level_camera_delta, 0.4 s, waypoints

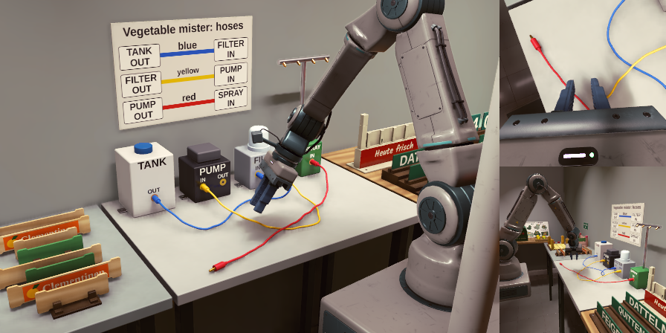R 26 546 1134, -48 87 -12, -26 -1 97, 26. Camera 1490, 1 37 93, 100 -1 0

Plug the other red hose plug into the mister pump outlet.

R423538371500443499500
